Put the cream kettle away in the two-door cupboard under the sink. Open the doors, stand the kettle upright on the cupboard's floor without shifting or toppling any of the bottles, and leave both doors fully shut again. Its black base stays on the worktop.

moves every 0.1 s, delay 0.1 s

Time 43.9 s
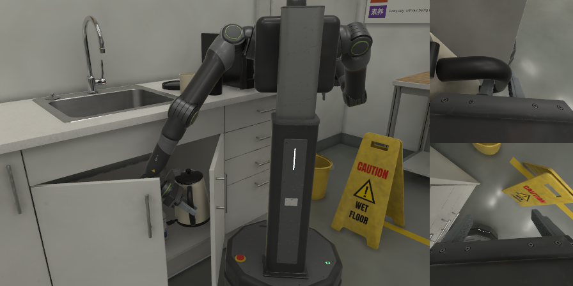C520 R665604704510599512599491485110e661584632 L479675534578563494493499400023e471576540

hold
R501501499
R501505499e499505500 L501502500e499502498
R501510499e499510500 L501507500e499508498
R501514499e499515500 L500512501e499513498
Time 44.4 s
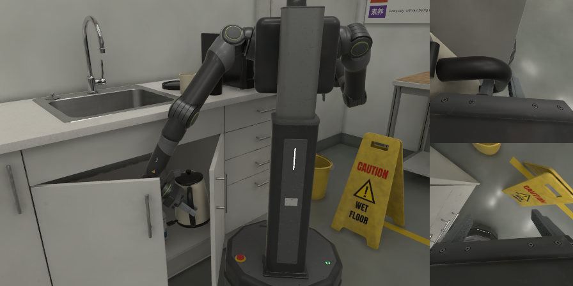C520 R665606704510599512599491485110e661584632 L479676534578563494493500400023e471577540

R501518499e499519500 L500516500e499518500
R501522499e499521499 L500521500e500522504
R501524499e498521499 L500522500e500524505
R501521500e499520499 L500519501e499520501
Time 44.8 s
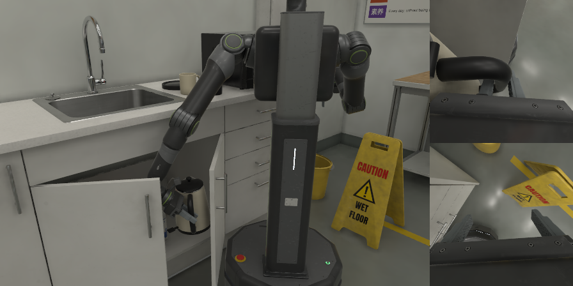C520 R665614704510599512599491485110e661592632 L479684534578563494493499400023e471586542

R501519500e499520500 L500517500e499517498
R501519499e499520500 L500517499e499518498
R501518499e500520500 L500516500e499517497
R501518499e499520500 L500517500e499517498
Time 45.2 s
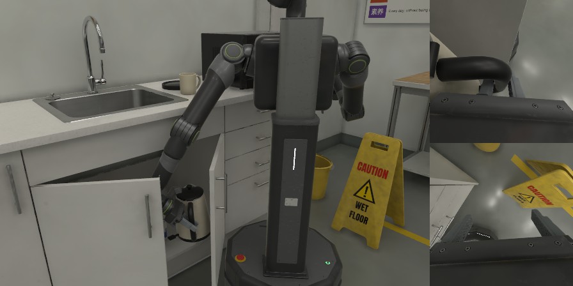C520 R665623704510599512599491485110e661601632 L479693534578563494493499400023e471595543

R501518499e500520500 L499517500e499517498
R501520499e499520500 L500518500e499518499
R501519500e499520500 L500517500e499517498
R501520499e499520500 L500517500e499518498
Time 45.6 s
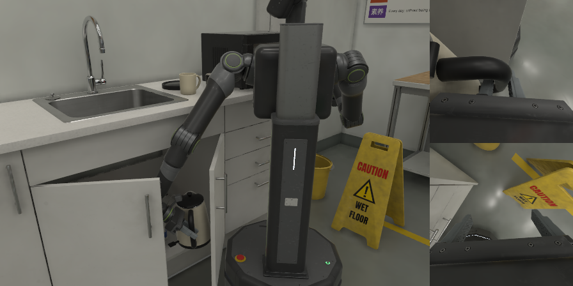C520 R665633704510599512599491485110e661610632 L479703534578563494493499400023e471604543

R500519499e499520500 L500516500e499517497
R500517499e499519500 L500515501e499516496
R501518500e500519500 L500516500e499517498
R501519500e500519500 L500517500e499518500
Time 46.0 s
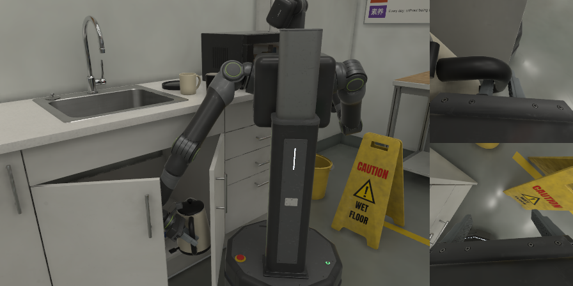C520 R665641704510599512599491485110e661618632 L479712534578563494493499400023e471612542

R501518499e500519500 L500516501e499516498
R501518499e500519500 L500516501e499517498
R501517499e500519500 L499515500e499516497
R501518499e500519500 L500516500e499517497
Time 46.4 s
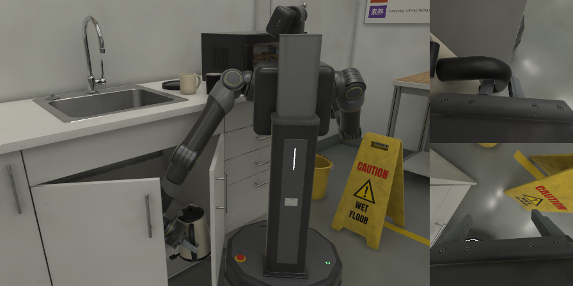C520 R665650704510599512599491485110e661627632 L479720534578563494493499400023e471621543

R501518499e499520500 L500517500e499517498
R501518499e500519501 L500516500e499516497
R501515500e500518502 L500512500e498512492
R500509500e500514502 L500507500e498507490
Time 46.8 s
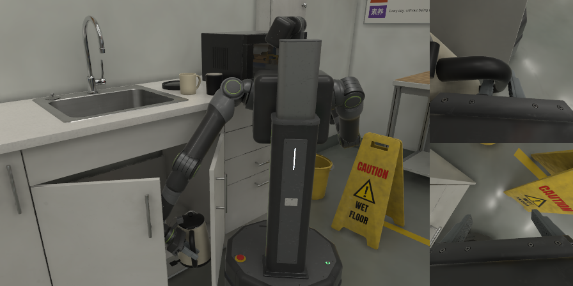C520 R665658704510599512599491485110e661635632 L479728534578563494493499400023e471629542

R500504499e500508501 L500503501e499505496
R501501499 Le499502499
L500498500
hold
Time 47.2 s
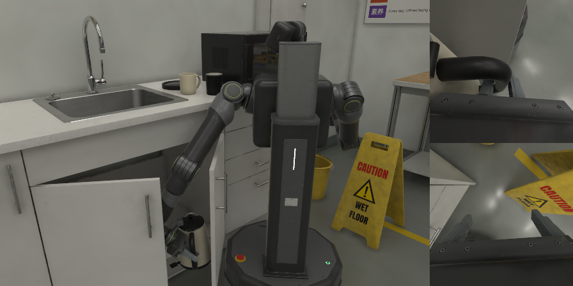C520 R665659704510599512599491485110e661639633 L479730534578563494493499400023e471631540

hold
L495498511503498501500
L489498523502497503500
L488497533502496503500
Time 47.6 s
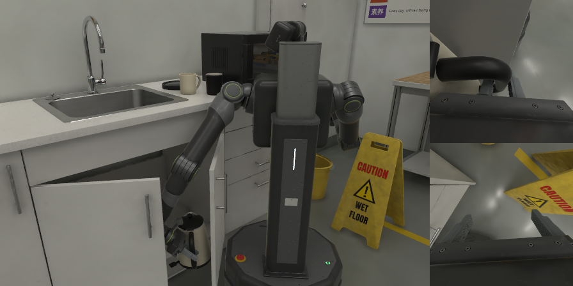C520 R665659704510599512599491485110e661639633 L478730537577564495495499400023e470631541

L490495538503495502500
L495495542504494501500
L498496542503494500500
L501497543503494500500
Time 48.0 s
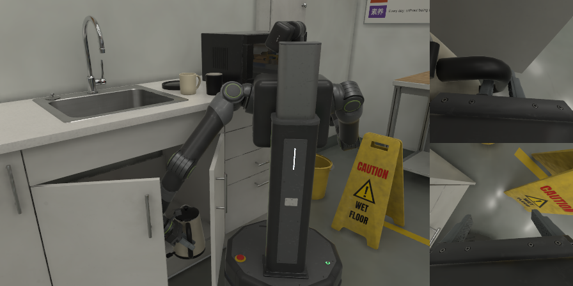C520 R665660704510599512599491485110e661639633 L474729554575566500503497400023e467629542

L503497544504495500500
L504497543504495500500
L505498543504494500500
L506498543504493501500
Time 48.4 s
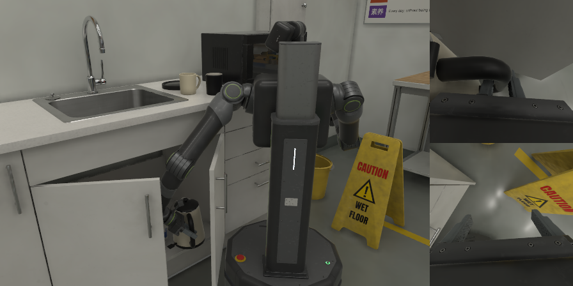C520 R665660704510599512599491485110e661639632 L476729573576565506511497401023e465630546

L506497543504493501500
L505497543504492501500
L504498544504491500500
L502499543504490500500
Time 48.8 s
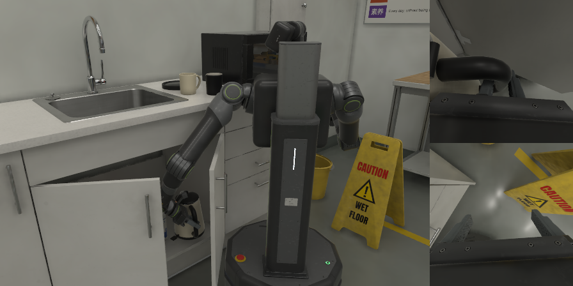C520 R665660704510599512599491485110e661639632 L478729592574565516523497403023e464633550

L500500542504488501500
L497503539503486501500
L494506535503485501500
L491509529503485501500
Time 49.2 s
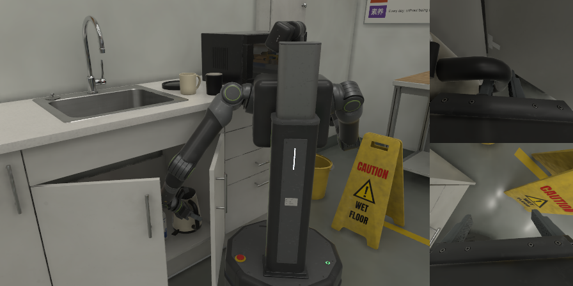C520 R665660704510599512599491485110e661639632 L478731610570565530542497409023e465637556

L490510521504487501500
L492511512503492502500
L495511505503497502500
L498510501
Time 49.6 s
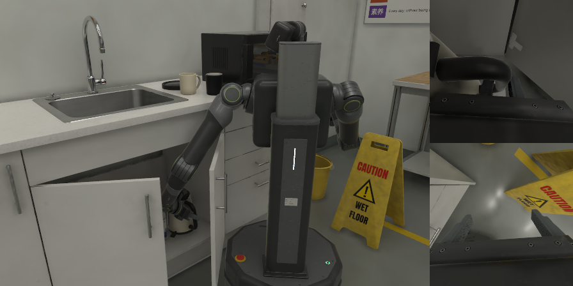C520 R665660704510599512599491485110e661639632 L475737618565564542556497418023e467642562

L499508500
L499505500502500503500
L499503500
L500501499
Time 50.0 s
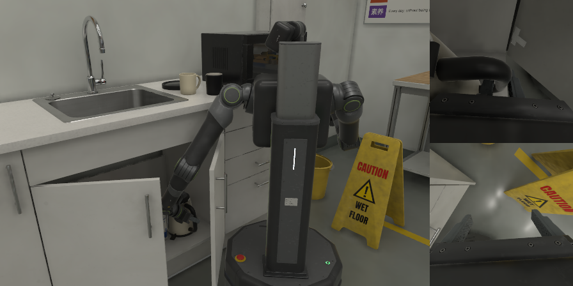C520 R665660704510599512599491485110e661639632 L474741619564564542556498418023e469645568

hold
hold
L500497499503500500500
hold
L500498500502500501500
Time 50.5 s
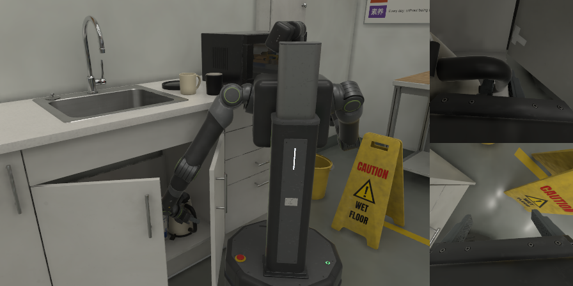C520 R665660704510599512599491485110e661639632 L474741618564564543556499417023e469645568

hold
hold
L500497499503500500500
hold
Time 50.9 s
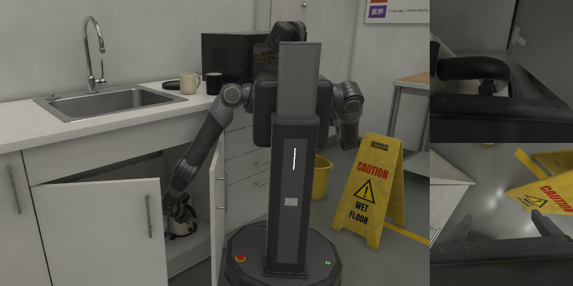C520 R665660704510599512599491485110e661639632 L474741618564564543556499417023e469645568

L500498500502500501500
hold
hold
hold
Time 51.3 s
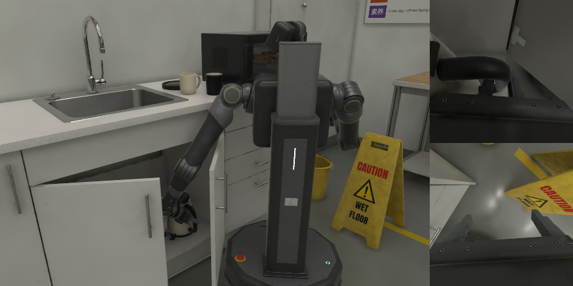C520 R665660704510599512599491485110e661639632 L474741618564564543556499417023e469645568

L500500501499500501517
L498500500
L493494496
L487487491
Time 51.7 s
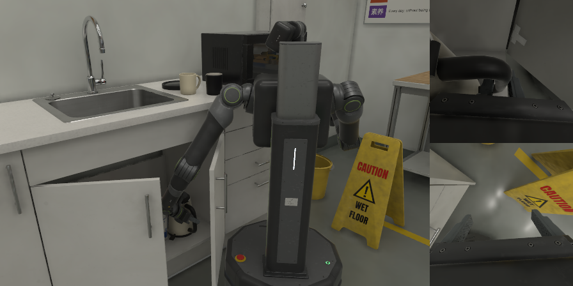C520 R665660704510599512599491485110e661639632 L474741618564565541556498417025e469645568

L484483489
L484482489
L485484484500501502500
L486488478500504505500
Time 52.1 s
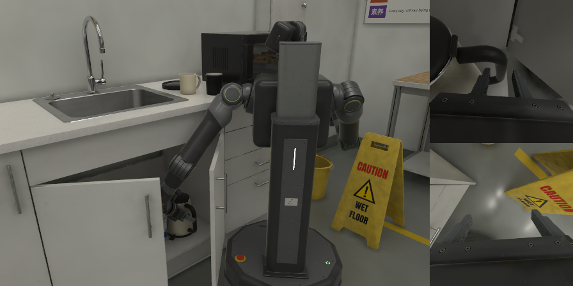C520 R665660704510599512599491485110e661639632 L467734613563565542556499417040e465640563

L488493470500507509500
L490498464499510512500
L492501463499511514500
L494502464499511514500
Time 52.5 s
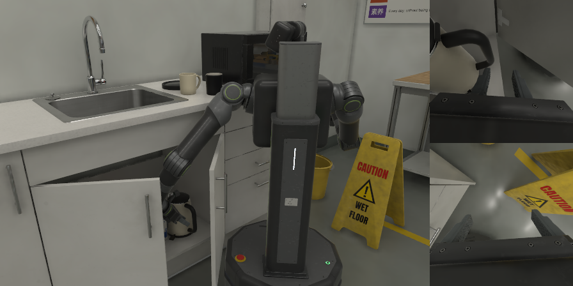C520 R665660704510599512599491485110e661639632 L462732602558573535547505412040e461632553

L495503464499511514500
L495503464499511514500
L496502465499511513500
L496502465500512513500
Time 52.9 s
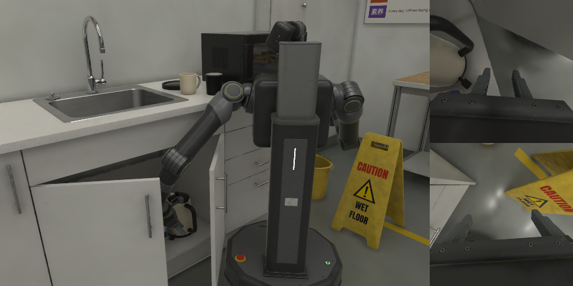C520 R665660704510599512599491485110e661639632 L459733584544586524527512405040e462625543

L496501466500512514500
L496500466499511514497
L496499466499511514500
L496499468500510513500
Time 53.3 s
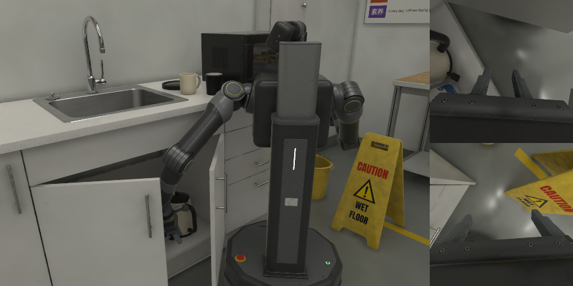C520 R665660704510599512599491485110e661639632 L457734571531593517509515402040e465619534

L497498474500508510500
L497498482500506508500
L499498491500504504500
L500499497
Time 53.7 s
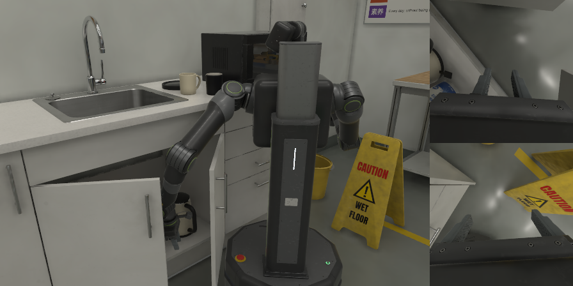C520 R665660704510599512599492485110e661639632 L456733559517598514493515401037e469615527

hold
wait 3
R500498499 L500499500
R500495499e499496500 L500495500e500496500
R501491500e499491500 L500490499e501491500
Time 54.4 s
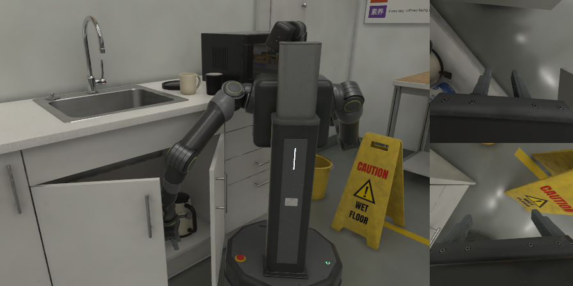C520 R665659704510599512599492485110e661639633 L456733559517598514492515401037e469614527

R501486500e499486500 L500486499e501487500
R501482499e499483500 L501483500e501483500
R500478499e500480500 L501479500e500479499
R500475499e500479501 L500475499e499475498
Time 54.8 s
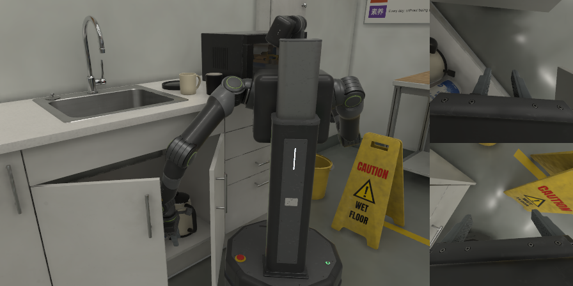C520 R665653704510599512599491485110e661633633 L456727559517598514492515401037e469608526

R500474500e500478502 L500474499e498474498
R501477500e500479501 L500478500e500478499
R501480499e500480500 L500480500e500481500
R500480499e499481499 L500480500e500480500
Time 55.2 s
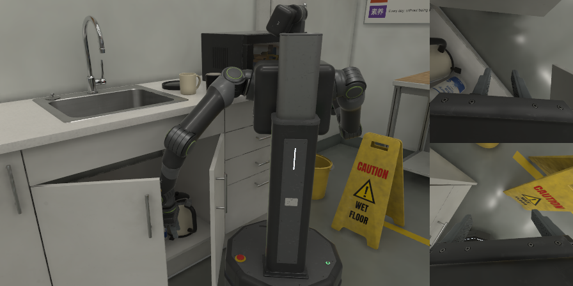C520 R665643704510599512599491485110e661623633 L456716558517598514492515401037e468598526

R500481499e499481499 L500481500e501481500
R500480500e499480500 L500480500e501481500
R501479500e500479500 L501479500e500479499
R501479499e500480500 L500480499e500480500
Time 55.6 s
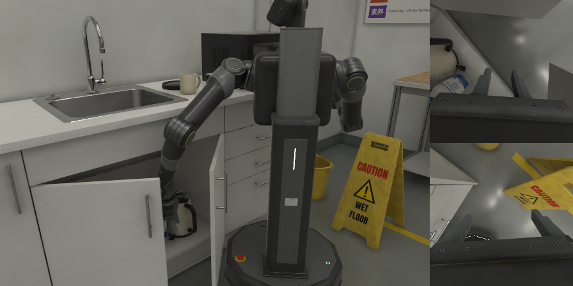C520 R665634704510599512599491485110e661614633 L456708559517598514492515401037e468589526

R501481499e499481499 L500481499e501481500
R500480499e499480500 L500480500e501480500
R500478499e499480500 L500479500e500479499
R500479499e499480500 L500479500e500480500
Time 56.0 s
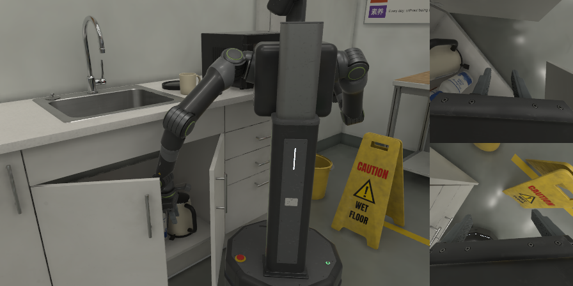C520 R665626704510599512599491485110e661605633 L456700558517598514492515401037e468580526

R501480499e499480500 L500480499e501480500
R501480499e499480500 L501480499e501480500
R501479499e499480500 L501480499e501480500
R500479499e499480500 L500479500e500479500
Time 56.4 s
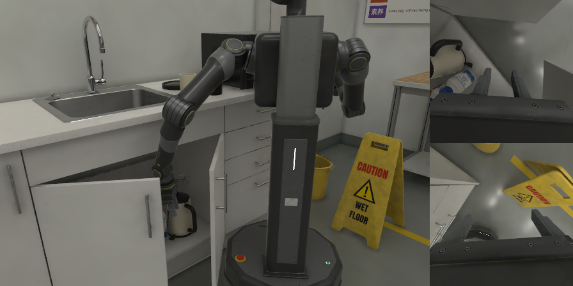C520 R665616704510599512599491485110e661596633 L456689558517598514492515401037e468571526

R500479500e499480500 L500478500e500479500
R500479500e499480500 L500479499e500480500
R501479499e500480500 L500480499e501480500
R501479499e500480500 L501480500e500480500
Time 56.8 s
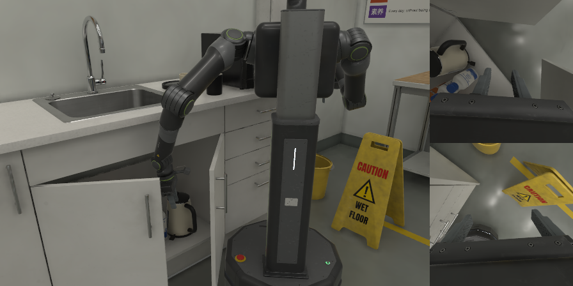C520 R665607704510599512599491485110e661587633 L456680558517598514492515401037e468561526

R501480499e499481500 L501480500e501481500
R500483499e499482499 L500483499e502484501
R500489499e498485497 L500489499e502489502
R501493499e499491498 L500493499e502494501
